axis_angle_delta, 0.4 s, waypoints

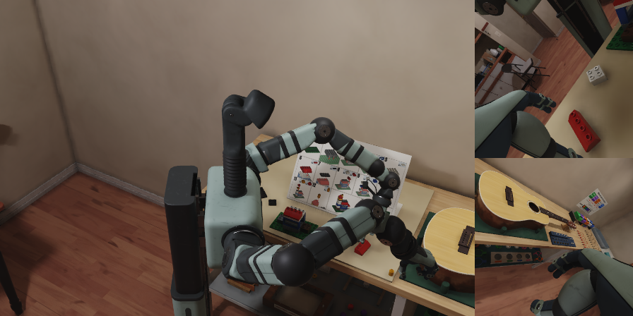R 513 -271 333, 0 -1 -100, 100 8 -1, 45, tips 12 10 104, 19 68 105, 5 68 105, -8 34 55. L 510 141 84, 0 0 -100, 62 78 0, 78, tips 13 6 104, 20 -85 105, 5 -85 105, -8 -34 55. Base. Camera 76 -1147 1335, -1 81 -58, 100 0 -2

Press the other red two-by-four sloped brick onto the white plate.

right position: 0.0 0.0 0.0; gripper: 4.5; thumb: 0.0 0.0 0.0; index: 0.0 0.1 0.0; middle: 0.0 0.1 0.0; ring: 0.0 0.0 -0.1
left position: 0.0 0.2 -0.9; rotation: 0.06 0.13 -0.99 0.5; thumb: 0.0 0.1 0.0; index: 0.0 0.0 0.0; middle: 0.0 0.0 0.0; ring: 0.0 0.0 0.0
base: 0.0 0.0 0.0
